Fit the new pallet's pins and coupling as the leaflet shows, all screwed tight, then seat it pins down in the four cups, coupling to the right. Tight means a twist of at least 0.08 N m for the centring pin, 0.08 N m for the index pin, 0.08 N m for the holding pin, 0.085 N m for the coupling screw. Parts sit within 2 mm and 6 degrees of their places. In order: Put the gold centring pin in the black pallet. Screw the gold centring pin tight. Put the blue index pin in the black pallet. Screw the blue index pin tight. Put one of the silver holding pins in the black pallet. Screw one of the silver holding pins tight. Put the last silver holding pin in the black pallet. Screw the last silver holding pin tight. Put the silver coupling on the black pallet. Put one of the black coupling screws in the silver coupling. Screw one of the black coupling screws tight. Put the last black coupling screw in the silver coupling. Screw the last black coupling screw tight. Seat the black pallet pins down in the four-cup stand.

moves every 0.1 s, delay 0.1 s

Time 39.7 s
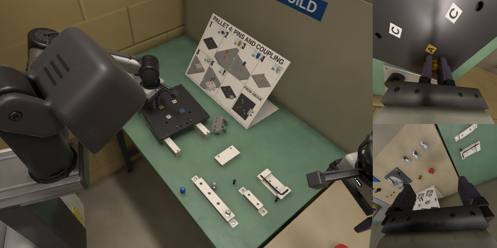C550 R578631306500600500473500596094e539598236 L466701442500600500424500435015e391624427

L500500500500556500500
L500500500500555500500
L500500500500555500500
L500499500500556500500
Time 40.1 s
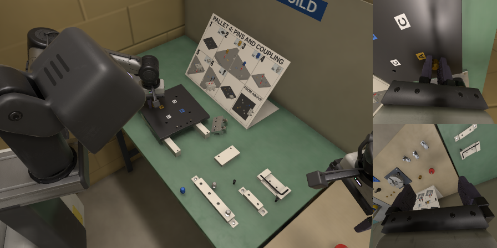C550 R578630306500600500473500596094e539598236 L466701442500600500401500513015e391624427

L500499500499556500500
Re501500500 L501499500499555500500e499503500
L501499500500556500500
L501499500500556499500
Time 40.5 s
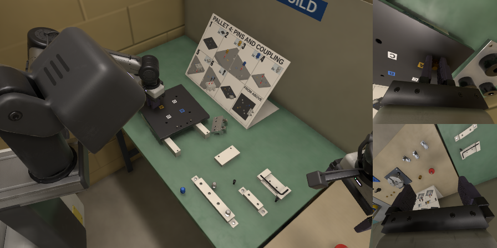C550 R578630306500600500473500596094e539598236 L466701442500600500435500576015e391624427

L501499500500556500500
L501499500500556500500
L501499499500556500500
L501499499500555500500
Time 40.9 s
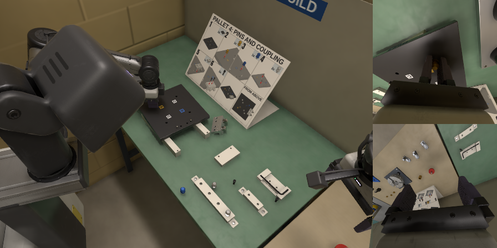C550 R578631306500600500473500596094e539598236 L466701442500600500513500599015e391624427

L501499499499555500500
L501499499499556500500
L500499499500557500500
L500499500500557500500
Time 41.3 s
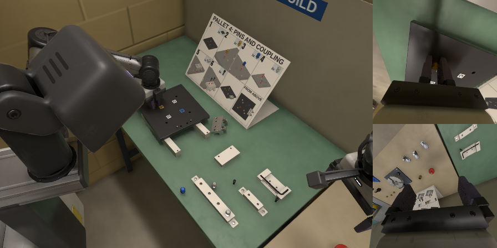C550 R578630306500600500473500596094e539598236 L466701442500600500581500558016e392624427

L500499501500556500500e499502500
L500499501500556500500
L500499500500556499500
L500500500500553500500
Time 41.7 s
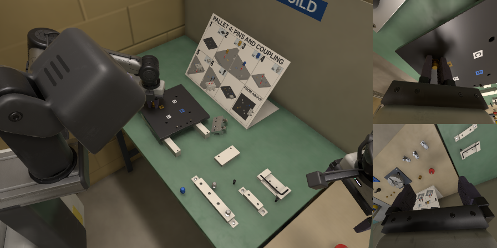C550 R578631306500600500473500596094e539598236 L466701442500600500595500469016e391624427

L501500500500534500500
L501500500
hold
hold
